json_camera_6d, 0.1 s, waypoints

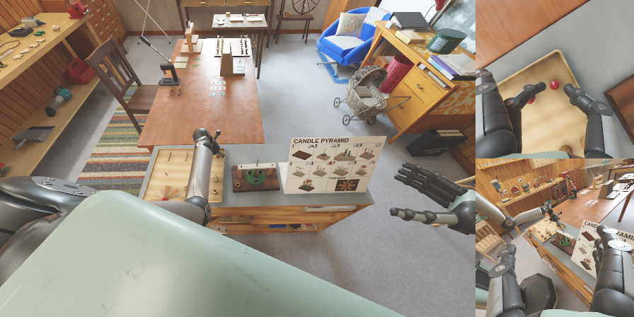R 401 78 417, -77 -33 55, 63 -55 55, 126, tips 0 -75 145, 23 74 147, 0 74 147, -23 74 147. L -117 -27 978, 18 30 94, 83 46 -31, 28, tips 0 24 145, 23 -99 132, 0 -22 147, -23 -103 129. Base. Head 22 56. Camera 835, 0 -56 -83
{"right": {"position": [0.401, 0.078, 0.417], "rotation": [-0.126, -0.764, -0.633, 0.628, -0.555, 0.545], "gripper": 0.126, "thumb": [0.000, -0.075, 0.145], "index": [0.023, 0.074, 0.147], "middle": [0.000, 0.074, 0.147], "ring": [-0.023, 0.074, 0.147]}, "left": {"position": [-0.117, -0.027, 0.978], "rotation": [0.525, -0.835, 0.162, 0.831, 0.463, -0.309], "gripper": 0.028, "thumb": [0.000, 0.024, 0.145], "index": [0.023, -0.099, 0.132], "middle": [0.000, -0.022, 0.147], "ring": [-0.023, -0.103, 0.129]}, "base": [0.000, 0.000, 0.000], "head": [0.384, 0.975]}

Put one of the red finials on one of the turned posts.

{"right": {"position": [0.400, 0.078, 0.417], "rotation": [-0.127, -0.764, -0.633, 0.629, -0.556, 0.544], "gripper": 0.126, "thumb": [0.000, -0.075, 0.145], "index": [0.023, 0.074, 0.147], "middle": [0.000, 0.074, 0.147], "ring": [-0.023, 0.074, 0.147]}, "left": {"position": [-0.116, -0.018, 0.991], "rotation": [0.526, -0.835, 0.161, 0.831, 0.463, -0.309], "gripper": 0.029, "thumb": [0.000, 0.024, 0.145], "index": [0.023, -0.103, 0.129], "middle": [0.000, -0.023, 0.147], "ring": [-0.023, -0.103, 0.129]}, "base": [0.000, 0.000, -0.001], "head": [0.383, 0.972]}
